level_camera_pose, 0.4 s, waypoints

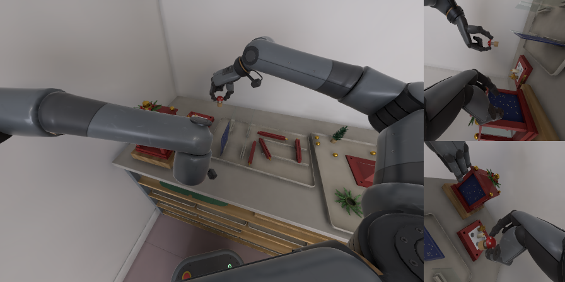R 33 300 541, -5 95 32, -99 -8 9, 15, tips 16 24 124, 25 66 125, 6 45 65, -13 42 58. L -114 353 353, -59 66 46, -29 35 -89, 17, tips 17 -23 124, 25 -69 125, 6 -44 75, -13 -40 67. Base. Camera 516, 0 72 69, 100 0 0
R508575385495595532401492509015t500500500i500500500m500500500r500500500 L472588338441566546471535411017t500500500i500500500m500500500r500500500 B500500500

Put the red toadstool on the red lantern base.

R488585394489594532401490495000t501506499i499494498 Lt500500499r500501500
